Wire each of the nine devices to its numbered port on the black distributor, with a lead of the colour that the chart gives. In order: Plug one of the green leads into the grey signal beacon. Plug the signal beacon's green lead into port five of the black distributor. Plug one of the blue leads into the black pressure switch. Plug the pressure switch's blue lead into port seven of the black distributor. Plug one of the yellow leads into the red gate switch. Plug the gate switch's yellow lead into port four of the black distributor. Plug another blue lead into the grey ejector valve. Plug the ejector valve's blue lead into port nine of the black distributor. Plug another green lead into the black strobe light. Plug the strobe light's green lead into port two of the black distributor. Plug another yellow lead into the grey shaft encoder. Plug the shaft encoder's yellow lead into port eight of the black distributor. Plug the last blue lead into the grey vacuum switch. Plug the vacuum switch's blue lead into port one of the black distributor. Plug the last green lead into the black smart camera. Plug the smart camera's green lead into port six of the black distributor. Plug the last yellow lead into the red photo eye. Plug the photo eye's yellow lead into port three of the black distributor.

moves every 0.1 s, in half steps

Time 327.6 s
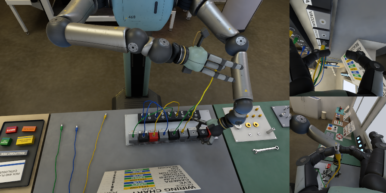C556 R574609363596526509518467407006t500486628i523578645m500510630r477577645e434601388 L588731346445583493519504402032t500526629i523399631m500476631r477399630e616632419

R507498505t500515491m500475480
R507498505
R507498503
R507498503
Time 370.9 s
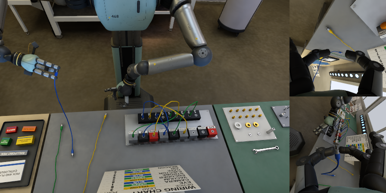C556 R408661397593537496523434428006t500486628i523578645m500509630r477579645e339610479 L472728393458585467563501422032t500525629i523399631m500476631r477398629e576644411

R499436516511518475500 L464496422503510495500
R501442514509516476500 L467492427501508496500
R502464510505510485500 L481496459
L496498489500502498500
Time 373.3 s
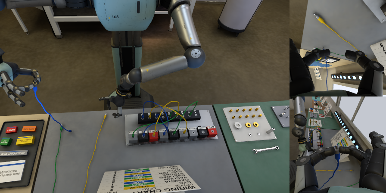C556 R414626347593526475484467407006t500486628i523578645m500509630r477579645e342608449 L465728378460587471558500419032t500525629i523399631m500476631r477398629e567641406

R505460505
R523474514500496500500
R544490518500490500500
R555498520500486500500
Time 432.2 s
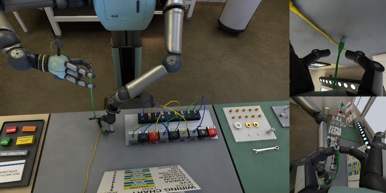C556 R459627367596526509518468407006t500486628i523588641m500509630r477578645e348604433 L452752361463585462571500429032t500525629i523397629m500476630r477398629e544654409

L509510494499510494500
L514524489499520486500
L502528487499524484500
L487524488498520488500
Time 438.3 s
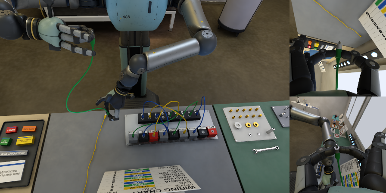C556 R472588366599514504509466406006t500486628i523588641m500509630r477578645e363600437 L471689353457586472548495412007t500515629i523423645m500490630r477421645e570615399

B500561501
L495498505500502500500 B500562500
L493500504 B500559500
B500551500
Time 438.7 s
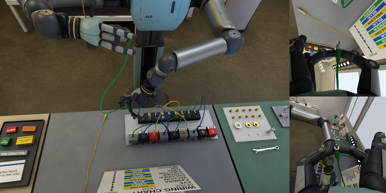C556 R498588369599514504509466406006t500486628i523588641m500509630r477578645e389600440 L498689355456585472547495412007t500515629i523423645m500490630r477421645e595615401

B500542501
B500530501
B500517500
hold
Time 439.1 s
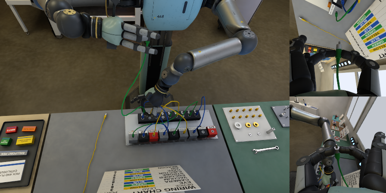C556 R511588370599514504509466406006t500486628i523588641m500509630r477578645e403600441 L510689356456585472547495412007t500515629i523423645m500490630r477421645e609615402

hold
hold
hold
L509496502
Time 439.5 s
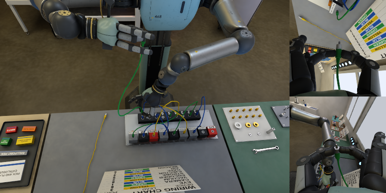C556 R507589369599513504508466406006t500486628i523588641m500509630r477578645e403600441 L507689356457586472547495412007t500515629i523423645m500490630r477421645e609615402

hold
hold
hold
hold
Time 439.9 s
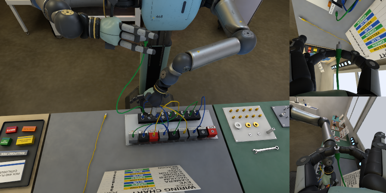C556 R509588369599514504509466406006t500486628i523588641m500509630r477578645e403600441 L508689356456586472547495412007t500515629i523423645m500490630r477421645e609615402

hold
hold
hold
R539496502 L551494500500504502500
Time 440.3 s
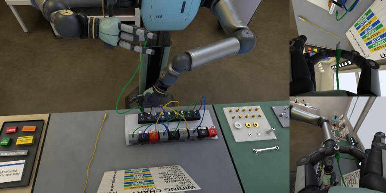C556 R509588369599514504508466406006t500486628i523588641m500509630r477578645e403600441 L509689356456586472546495412007t500515629i523423645m500490630r477421645e609615402

R570494502 L595492495501508504500
R588494501 L619490492501508506500
R586492499 L617492495501508506500
R580492500 L613490495501510506500
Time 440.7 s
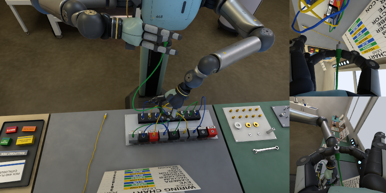C556 R527587369599514505509466406006t500486628i523588641m500509630r477578645e408598432 L534687355451584476541497409007t500515629i523423645m500490630r477422645e630616408

R572492502e532482459 L605490495501510506500e582494541
R572494504 L605490495501508504500e575492540
R576494503 L609492494501508504500e570492543
R580494500 L613492494501510506500t500483487m500525483
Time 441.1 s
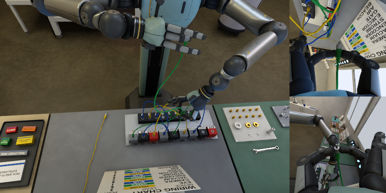C556 R543586368599514504509466406006t500486628i523588641m500509630r477578645e415594424 L557685353447582480535499406007t500515629i523423645m500490630r477422645e648614417

R581492498 L615492493501510506500
R582494500 L613492494501508504500
R578494501 L609492494501508504500
R576494501 L607490495501508504500
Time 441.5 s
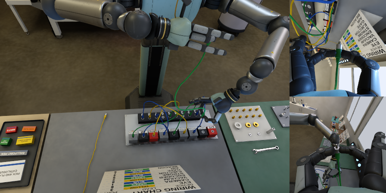C556 R560585368599514504509466406006t500486628i523588641m500509630r477578645e426592414 L581684351442580484529501404007t500515629i523423645m500490630r477422645e660613427

R576492501 L609490494501508504500
R576492501 L609492494501510504500
R573494499 L607492495501510506500e506480511
R572498502e561514459 L607492495501508506500
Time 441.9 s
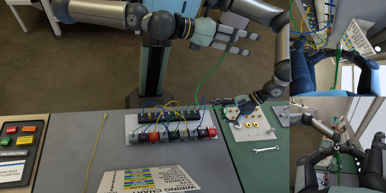C556 R577584367599514504509466407006t500486628i523588641m500509630r477578645e438589405 L605682350438578488522503402007t500515629i523423645m500490630r477422645e665610432

R566502503e561532459 L601496496501508504500
R555516507498500498500e551536467 L582516500502506502500
R541526512494500499500 L559532500500504502500
R522544520492498500500 L532558506500504500500
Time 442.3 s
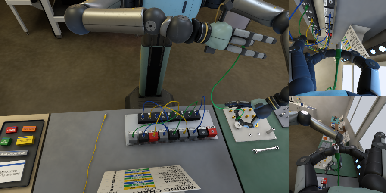C556 R589589369599514504510463408006t500486628i523588641m500509630r477578645e448595399 L622688349436576491518504402007t500515629i523423645m500490630r477422645e664609432

R509556527488498500500 L510576510
R500566531486496501500 L496588513
R496576531486496501500 L495596515
R496580531485496499500e490532502 L493600514
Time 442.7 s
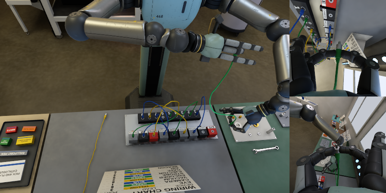C556 R590604375599515506512454412006t500486628i523588641m500509630r477578645e447602398 L622707352436577492517504402007t500515629i523423645m500490630r477422645e662618430

R496576531485496499500 L490596512
R494576532486494501500 L489596515
R492572532486494501500 L487588515
R488564531488496500500 L475570517
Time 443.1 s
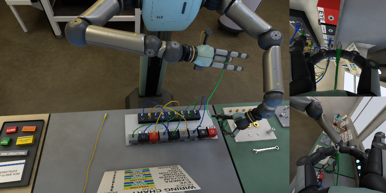C556 R589621381598516508515445418006t500486628i523588641m500509630r477578645e444609399 L620728355436576492517504402007t500515629i523423645m500490630r477422645e659630428

R483550528488498500500 L461544518
R481540528490496500500e484512509 L449526519
R479534529492496502500 L441518522
R479530527492498502500 L439512521
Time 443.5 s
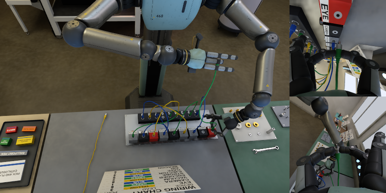C556 R585630387598517509518439423006t500486628i523588641m500509630r477578645e441612401 L609734358436577492517504402007t500515629i523423645m500490630r477422645e658634430

R480532524492498502500 L445512519
R489518515 L464506511
R495504505498498498500 L487500505
hold
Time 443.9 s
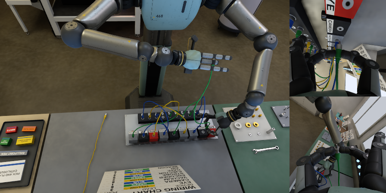C556 R583634389598517509518437425006t500486628i523588641m500509630r477578645e438614402 L602736360436577492517504402007t500515629i523423645m500490630r477422645e658636430

R500498502500500500500
hold
hold
hold
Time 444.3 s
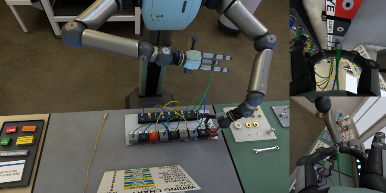C556 R584633389598517509518437425006t500486628i523588641m500509630r477578645e438614402 L603736360436577492517504402007t500515629i523423645m500490630r477422645e658636431

R496498501
R494498501 L496498501
R494498501
hold
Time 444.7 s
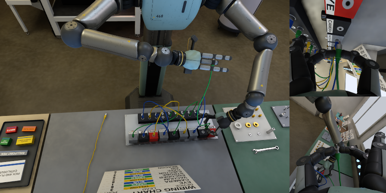C556 R583633389598517509518437425006t500486628i523588641m500509630r477578645e438614402 L602736360436577492517504402007t500515629i523423645m500490630r477422645e658636430

hold
L499512504500498502500
L499528504
L499532504502498502500
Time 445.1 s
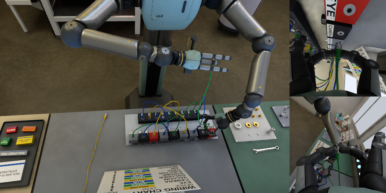C556 R583633389598517509518437425006t500486628i523588641m500509630r477578645e438614402 L602740360435576492518505402007t500515629i523423645m500490630r477422645e657638430

L498522500
L496516503
L498512502
L498510502
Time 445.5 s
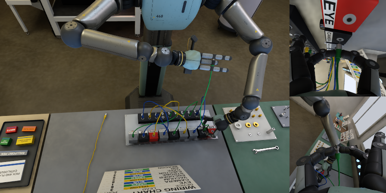C556 R583633389598517509518437425006t500486628i523588641m500509630r477578645e438614402 L602744360435576492518505402007t500515629i523423645m500490630r477422645e654641429

L500508502
L500510502
L499512504
L501514504
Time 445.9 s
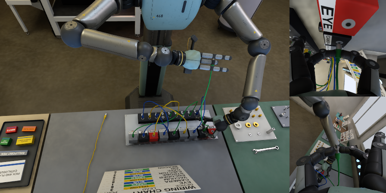C556 R583633389598517509518437425006t500486628i523588641m500509630r477578645e438614402 L602746360435576492518505402007t500514628i523423645m500490630r477422645e653642429

L501518506
L503522505
L504524507
L504520507
